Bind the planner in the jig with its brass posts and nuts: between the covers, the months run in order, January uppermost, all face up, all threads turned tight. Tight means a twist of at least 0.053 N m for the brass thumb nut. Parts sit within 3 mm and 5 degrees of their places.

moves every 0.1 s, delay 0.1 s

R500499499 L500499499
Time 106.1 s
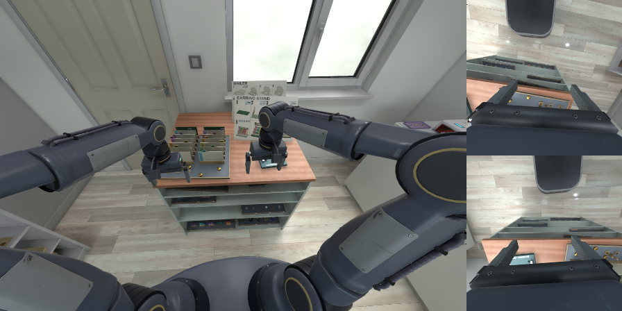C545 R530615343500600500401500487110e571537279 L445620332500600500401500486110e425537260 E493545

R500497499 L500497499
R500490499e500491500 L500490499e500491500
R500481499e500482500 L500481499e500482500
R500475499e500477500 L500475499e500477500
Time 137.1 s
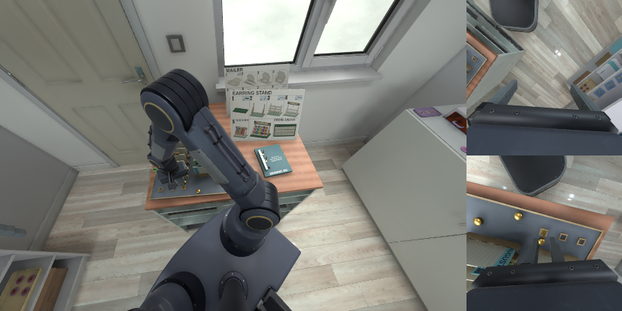C555 R439671325500600500410500457021e477545308 L350616253500600500431500428110e412537208 E454556

hold
R502499501
hold
R502500500
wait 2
R501503500
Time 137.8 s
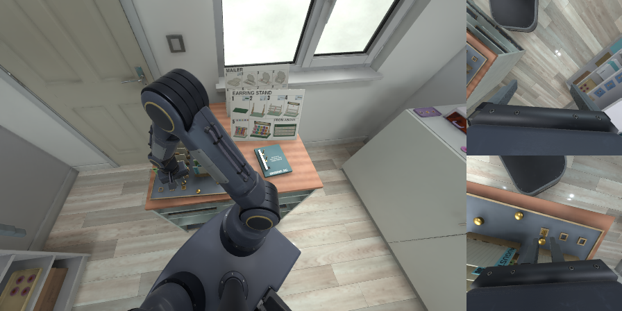C555 R440671325500600500410500457021e477545308 L350616253500600500431500428110e412537208 E454556

R501507500
R501512500
R501515500
R501513500
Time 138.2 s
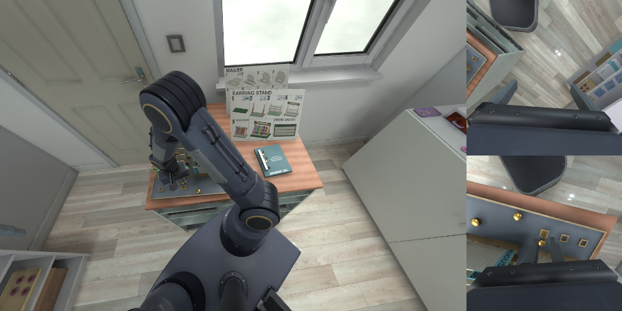C555 R440674325500600500410500457021e475547309 L350616253500600500431500428110e412537208 E454556

R501509500
R501504500
hold
hold
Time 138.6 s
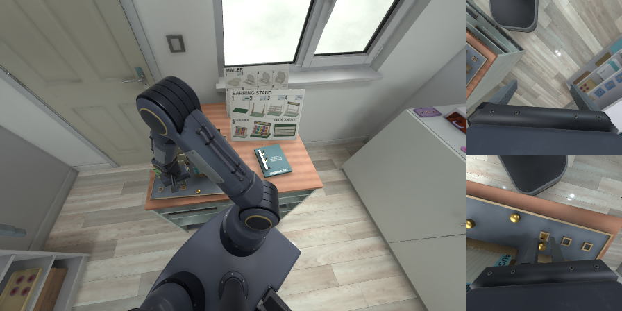C555 R440678325500600500410500457021e472549310 L350616253500600500431500428110e412537208 E454556

R501500499500500500478
hold
R501499500
hold
hold
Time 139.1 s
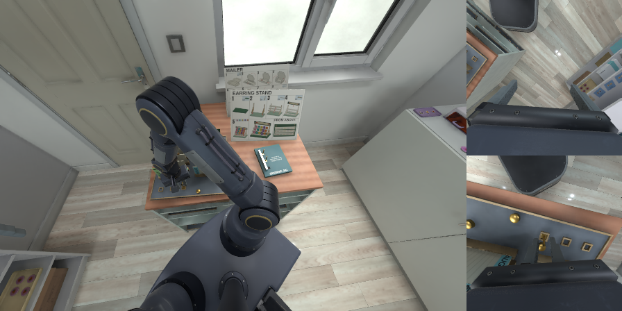C555 R440678325500600500410500457016e472549310 L350616253500600500431500428110e412537208 E454556

hold
hold
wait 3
R502490500
R504481501
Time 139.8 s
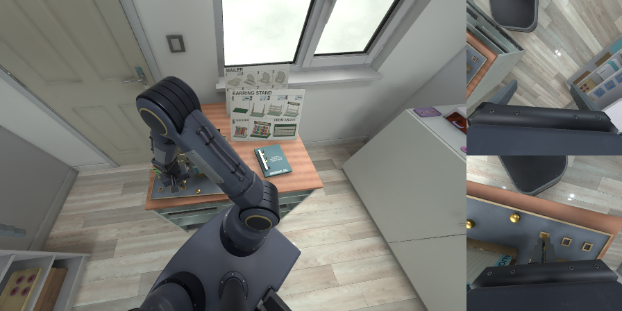C555 R440678325500600500410500457003e472549310 L350616253500600500431500428110e412537208 E454556

R517478504
R533483507500499500500
R545489511500498500500
R551493513500498500500
